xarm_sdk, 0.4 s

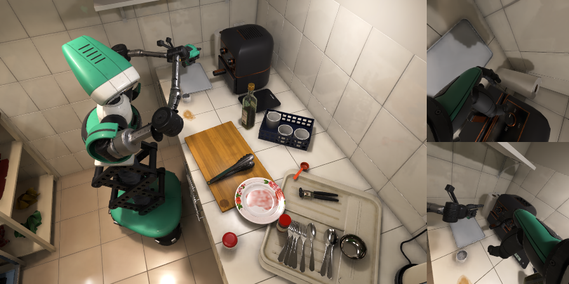R 406 236 343, -5 38 -92, 59 75 28, 54, tips 15 12 124, 24 81 125, 6 82 126, -10 40 66, -22 39 59. L 465 532 202, 93 36 -1, 22 -56 80, 56, tips 15 -11 124, 24 -83 125, 6 -82 125, -10 -41 66, -21 -39 59. Base. Camera 432 -957 1123, 4 63 -77, 99 -11 -4
right.set_servo_cartesian([405.7, 236.0, 342.6, 163.0, -15.4, 146.5])
right.set_gripper_position(479)
right.move_thumb(15.1, 12.4, 124.5)
right.move_index(23.5, 81.3, 125.3)
right.move_middle(5.9, 81.7, 125.5)
right.move_ring(-9.8, 40.1, 65.8)
right.move_little(-21.6, 39.5, 59.3)
left.set_servo_cartesian([464.7, 532.3, 202.2, 90.4, -37.0, 111.0])
left.set_gripper_position(497)
left.move_thumb(14.7, -11.3, 124.4)
left.move_index(24.1, -82.6, 125.4)
left.move_middle(6.3, -82.3, 125.2)
left.move_ring(-10.2, -40.7, 65.9)
left.move_little(-21.2, -39.2, 59.5)
base.move(0.0, 0.0, 0.0)

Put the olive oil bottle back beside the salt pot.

right.set_servo_cartesian([405.6, 236.0, 342.7, 162.9, -15.4, 146.5])
right.set_gripper_position(477)
right.move_thumb(15.2, 12.1, 124.5)
right.move_index(23.5, 81.4, 125.3)
right.move_middle(5.8, 81.7, 125.5)
right.move_ring(-9.9, 40.0, 65.5)
right.move_little(-21.3, 39.4, 58.7)
left.set_servo_cartesian([464.6, 532.2, 202.3, 90.3, -37.0, 111.0])
left.set_gripper_position(498)
left.move_thumb(15.1, -10.9, 124.4)
left.move_index(24.1, -82.8, 125.4)
left.move_middle(6.2, -81.7, 125.1)
left.move_ring(-10.3, -40.6, 66.1)
left.move_little(-21.5, -39.3, 58.8)
base.move(7.7, -20.3, 5.6)
